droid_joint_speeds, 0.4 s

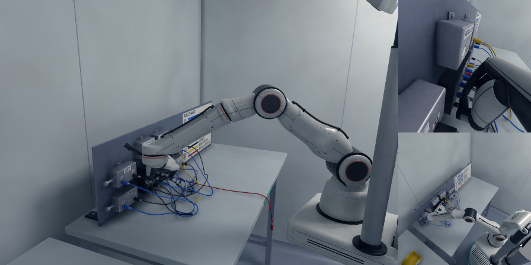R joints -39 47 75 -82 83 124, 741 282 938, 46 -4 -89, 25 -95 18, 0, tips 25 52 155, 26 78 157, 10 64 88, -15 62 79, -31 59 72. Torso joints 517. Base. Camera -176 1068 1471, 62 -74 -26, -76 -64 1

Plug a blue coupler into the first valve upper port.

[0.00, 0.03, -0.05, 0.00, 0.01, -0.03, 1.00, 0.000, 0.000, 0.000, 0.000, 0.000, 0.000, 0.000, 0.000, 0.000, 0.000, 0.000, 0.000, 0.000, 0.000, 0.000, 0.000, 0.000, 0.000, 0.000]
